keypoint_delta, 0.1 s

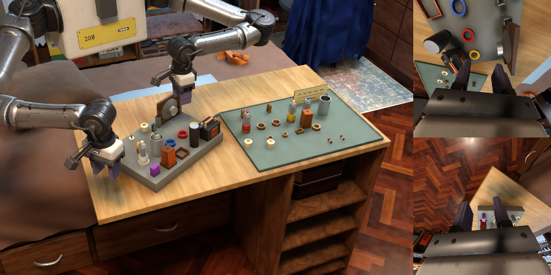R -254 850 919, 0 100 0, -89 0 46, 42. L -70 873 1315, 0 100 0, -46 0 89, 44. Base. Camera 1829, 1 62 78, 100 -1 0

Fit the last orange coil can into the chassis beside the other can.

R500500500 L558506508490500495508500506
